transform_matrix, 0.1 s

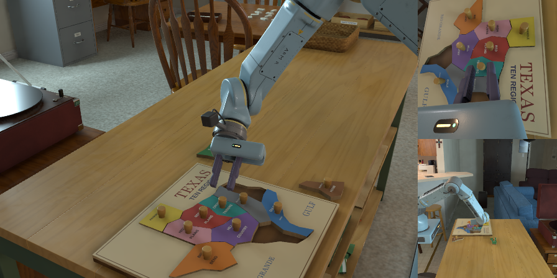R 543 76 63, -15 80 -59, 98 18 0, 23. Base. Camera 205 698 530, 44 -77 -47, -87 -49 0
matrix: -0.105 0.984 -0.147 0.543 0.577 0.181 0.796 0.076 0.810 -0.001 -0.587 0.063; gripper: 0.023
base: 0.000 0.000 0.000

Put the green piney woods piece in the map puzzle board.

matrix: -0.123 0.984 -0.132 0.565 0.675 0.180 0.715 0.042 0.727 -0.002 -0.687 0.067; gripper: 0.027
